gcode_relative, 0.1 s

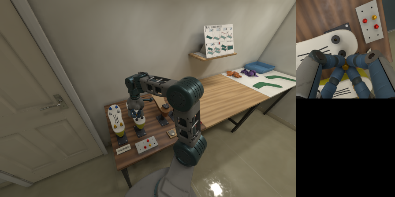R 505 13 241, 2 1 -100, -44 90 0, 10, tips 0 -15 156, 16 0 156, 0 14 156, -16 0 156. Base. Camera 19 130 795, 71 -30 -64, -39 -92 0

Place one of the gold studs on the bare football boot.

G91 G1 X2.5 Y-0.7 Z-0.1 A0.1 B0.2 C0.6 S0.0
